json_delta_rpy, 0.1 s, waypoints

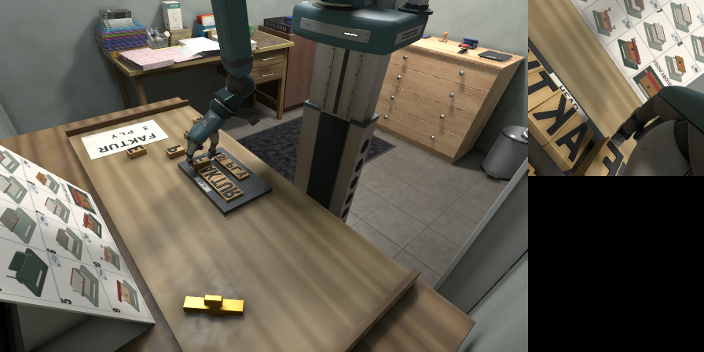R 499 -103 55, 11 -17 -98, 99 -5 12, 31, tips 15 13 124, 15 74 125, 7 44 65. Camera 894 470 534, -60 -51 -62, -67 74 4

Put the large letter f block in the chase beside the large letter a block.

{"arm": {"position": {"x": -2.9, "y": 0.7, "z": -0.7}, "rotation": {"roll": 0.0, "pitch": -0.1, "yaw": 0.0}, "grip": 0.16, "thumb": {"thumb_x": 0.3, "thumb_y": 6.2, "thumb_z": -0.5}, "index": {"index_x": 0.7, "index_y": -7.2, "index_z": -0.9}, "middle": {"middle_x": 0.0, "middle_y": 0.0, "middle_z": 0.8}}}
